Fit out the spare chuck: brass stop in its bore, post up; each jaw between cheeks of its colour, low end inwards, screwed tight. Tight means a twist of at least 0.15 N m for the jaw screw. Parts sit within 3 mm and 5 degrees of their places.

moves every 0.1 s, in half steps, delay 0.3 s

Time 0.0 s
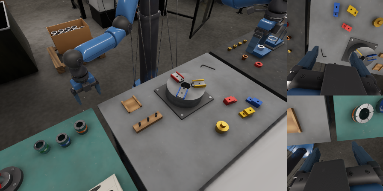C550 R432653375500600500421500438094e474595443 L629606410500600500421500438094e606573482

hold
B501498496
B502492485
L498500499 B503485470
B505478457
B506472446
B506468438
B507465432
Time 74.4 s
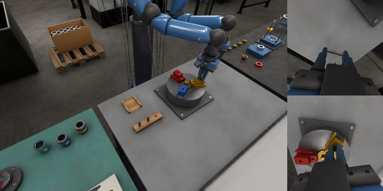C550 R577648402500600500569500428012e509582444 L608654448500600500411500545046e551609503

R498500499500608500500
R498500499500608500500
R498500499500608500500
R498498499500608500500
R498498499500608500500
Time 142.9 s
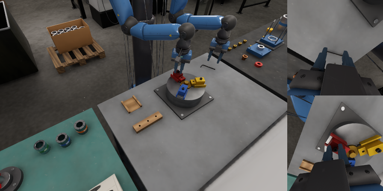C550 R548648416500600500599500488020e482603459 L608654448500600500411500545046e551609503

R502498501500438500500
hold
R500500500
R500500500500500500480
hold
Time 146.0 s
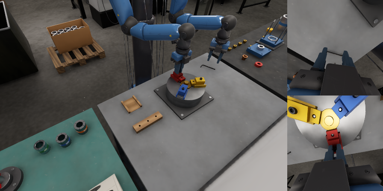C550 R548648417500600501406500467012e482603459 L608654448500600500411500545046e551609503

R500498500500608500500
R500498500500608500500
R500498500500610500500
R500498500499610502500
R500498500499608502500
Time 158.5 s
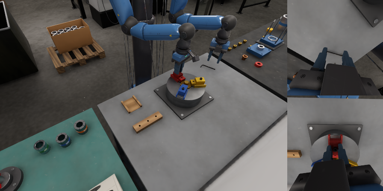C550 R548648416500600500571500571016e482603459 L608654448500600500411500545046e551609503

R500498500500548500500
R500498500500588500500
R500498500500604500500
R500498500498608499500
R500498500498608499500
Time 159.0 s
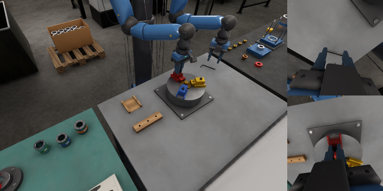C550 R548648416500600500586500550012e482603459 L608654448500600500411500545046e551609503

R500498500500608500500
R500498500500608500500
R500498500500608500500
R500498500500608500500
R500498500500608500500
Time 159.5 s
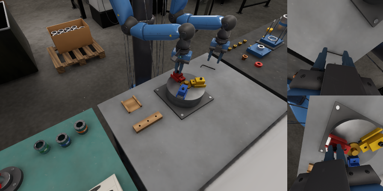C550 R548648416500600500587500451012e482603459 L608654448500600500411500545046e551609503

R500498500500608500500
R499498502500608500500
R499498502500608500500
R499498502500610500500
R499498502500610500500
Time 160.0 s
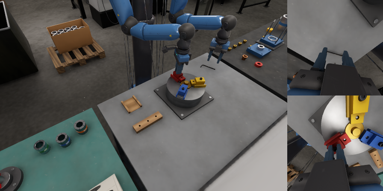C550 R548649416500600500502500400012e482603459 L608654448500600500411500545046e551609503

R499498502500608500500
R499498502500608500500
R499498502500608500500
R499498502500608500500
R499496502500608500500
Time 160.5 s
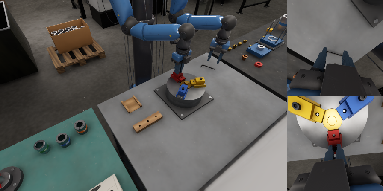C550 R548649416500600500410500457012e482603459 L608654448500600500411500545046e551609503

R499496502500608500500
R499496502500608500500
R499496502500608500500
R500496503500608500500
R502496501500610500500
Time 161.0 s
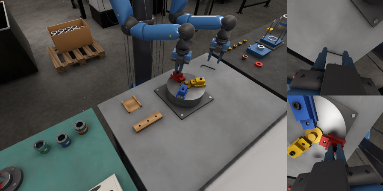C550 R548649416500600500412500547012e481603459 L608654448500600500411500545046e551609503

R500496500500610500500
R499496502500608500500
R499498502500602500510
R499498502500564500508
R499498502500522500500
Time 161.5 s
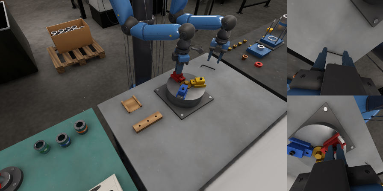C550 R548649416500600500496500600012e482603459 L608654448500600500411500545046e551609503

hold
hold
hold
hold
hold
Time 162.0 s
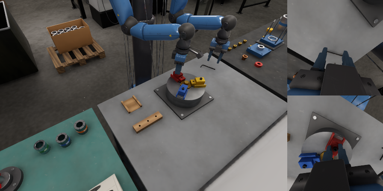C550 R548648417500600500534500594020e482603459 L608654448500600500411500545046e551609503

R493476492498500499540
R485454483495500496500
R470448467492500494500
R455450453490500493500
R447450444490500493500
R446452443490500493500
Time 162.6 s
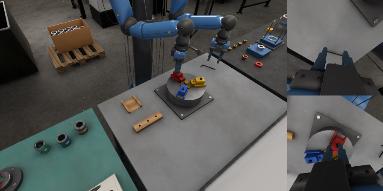C550 R546642414502600498534502594020e481603459 L608654448500600500411500545046e551609503

R446454443490500493500
R449456445490500493500
R457462454492500494500
R467470464492500497500
R483484479
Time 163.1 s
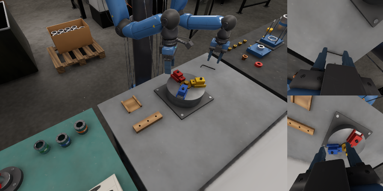C550 R530627397511599488534508594060e473605456 L608654448500600500411500545046e551609503

R495494494
hold
hold
hold
hold
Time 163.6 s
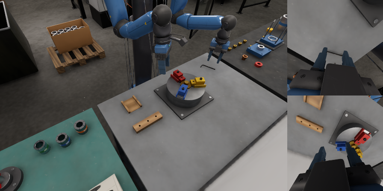C550 R525623392513598484535510593060e472604455 L608654448500600500411500545046e551609503

R500500500
hold
hold
hold
hold
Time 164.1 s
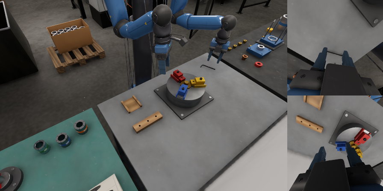C550 R525623392512598484535510593060e472604455 L608654448500600500411500545046e551609503

hold
hold
hold
hold
hold
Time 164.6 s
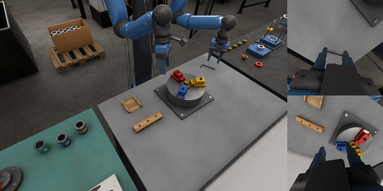C550 R525623392512598484535511593060e472604455 L608654448500600500411500545046e551609503

done
